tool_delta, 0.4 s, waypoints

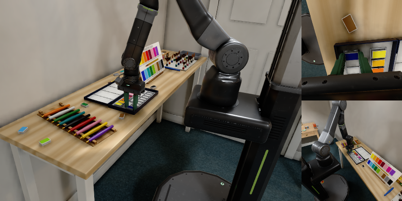R -57 471 871, 1 100 0, -90 1 43, 31. Base. Camera 497, 3 45 89, 100 -7 0

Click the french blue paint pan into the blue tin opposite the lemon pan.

R499501499499500501515 B500500500
